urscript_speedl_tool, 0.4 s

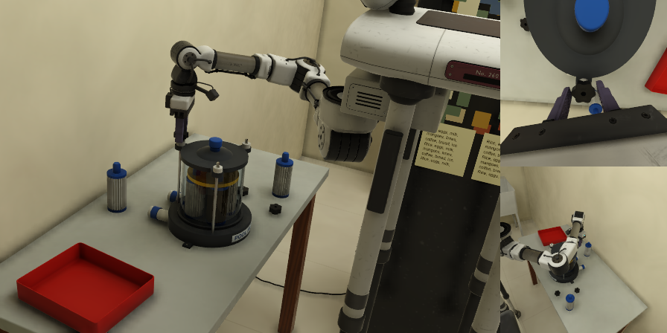R -133 622 1458, -1 100 0, -9 0 -100, 47. Base. Camera 880, 4 43 90, 100 -9 0

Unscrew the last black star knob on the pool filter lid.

speedl(in_tool([0.000, 0.000, 0.000, 0.00, 0.00, 0.28]), a=5)
rq_move(147)
set_base([0.000, 0.000, 0.000])
